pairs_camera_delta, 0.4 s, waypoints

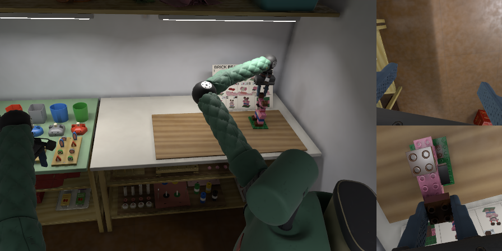R 438 -187 1798, -6 81 58, -99 0 -11, 30. L -515 167 997, -6 81 58, -18 56 -81, 110. Base. Camera 1071, 6 -81 -58

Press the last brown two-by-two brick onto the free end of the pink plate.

R: position x=+8 y=+10 z=+12 rotation rx=+0.3 ry=+0.5 rz=+0.2 grip=-10 | L: position x=-1 y=+1 z=+0 rotation rx=+0.0 ry=+0.0 rz=-0.1 | base forward=+0 left=+0 turn_left=+0.0
